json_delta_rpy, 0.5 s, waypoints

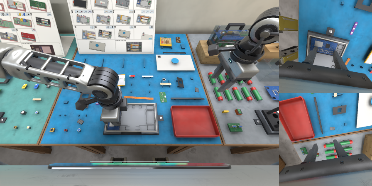R 381 -290 111, 0 1 -100, 100 5 0, 52. L 283 84 28, -1 0 -100, 100 0 -1, 52. Base. Head 0 58. Camera 109 0 473, 53 0 -85, 0 -100 0

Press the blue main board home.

{"left": {"position": {"x": 0.0, "y": 0.0, "z": 4.0}, "rotation": {"roll": -0.1, "pitch": 0.0, "yaw": 0.0}}, "head": {"pan": 0.0, "tilt": -0.1}}
